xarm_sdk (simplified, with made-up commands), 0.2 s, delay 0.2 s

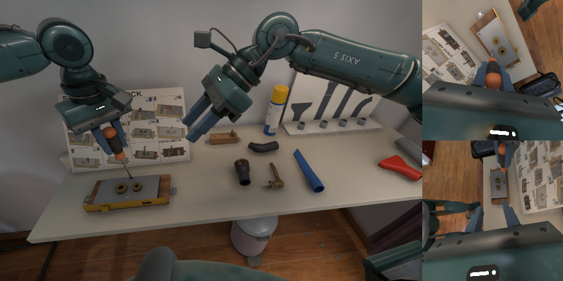R 398 -53 223, 0 69 -72, 100 0 0, 43. L 455 117 164, 0 0 -100, -58 82 0, 25. Base. Head -14 41. Camera 110 -21 441, 73 -19 -66, -25 -97 0
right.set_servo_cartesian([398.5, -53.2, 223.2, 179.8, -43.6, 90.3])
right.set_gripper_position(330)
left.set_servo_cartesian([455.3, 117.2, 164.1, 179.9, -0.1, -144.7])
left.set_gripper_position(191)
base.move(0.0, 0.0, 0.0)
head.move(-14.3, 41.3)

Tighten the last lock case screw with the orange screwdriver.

right.set_servo_cartesian([399.0, -52.8, 223.3, 179.8, -43.7, 90.3])
left.set_servo_cartesian([458.6, 119.0, 160.0, 179.9, -0.1, -195.1])
left.set_gripper_position(1)
base.move(0.0, 0.1, 0.0)
